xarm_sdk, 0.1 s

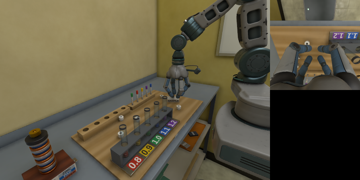R 389 -83 128, 0 0 -100, 73 68 0, 34, tips 0 -27 157, 25 0 157, 0 25 157, -26 0 157. Base. Camera 131 575 424, 59 -72 -36, -78 -62 -6
arm.set_servo_cartesian([389.3, -82.8, 128.1, 179.8, -0.2, 132.9])
arm.set_gripper_position(178)
arm.move_thumb(0.0, -27.4, 157.3)
arm.move_index(25.2, 0.0, 157.0)
arm.move_middle(0.0, 25.2, 157.0)
arm.move_ring(-26.3, 0.0, 156.8)
base.move(0.0, 0.0, 0.0)

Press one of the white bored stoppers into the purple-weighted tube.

arm.set_servo_cartesian([387.0, -112.7, 101.4, 179.9, 0.1, 132.8])
arm.set_gripper_position(187)
arm.move_thumb(0.0, -27.5, 157.9)
arm.move_index(27.2, 0.0, 157.8)
arm.move_middle(0.0, 27.2, 157.8)
arm.move_ring(-27.2, 0.0, 157.6)
base.move(-0.1, 0.0, 0.0)
